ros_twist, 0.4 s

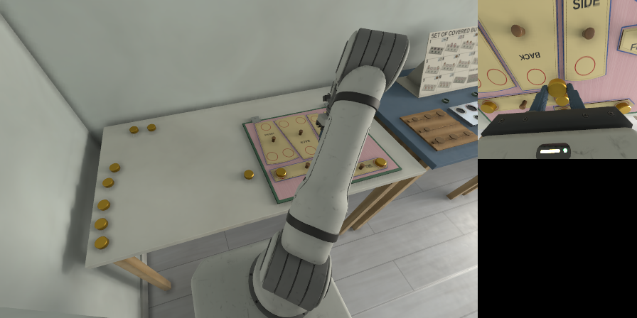R 487 -384 69, -14 2 -99, -6 -100 -1, 37. Base. Camera -3 129 718, 60 -17 -78, -28 -96 0

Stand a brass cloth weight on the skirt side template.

twist: {linear: {x: 0.037, y: -0.129, z: -0.029}, angular: {x: 0.00, y: 0.00, z: 0.00}}
gripper: {position: 0.034}
cmd_vel: {linear: {x: 0.000, y: 0.000}, angular: {z: 0.000}}
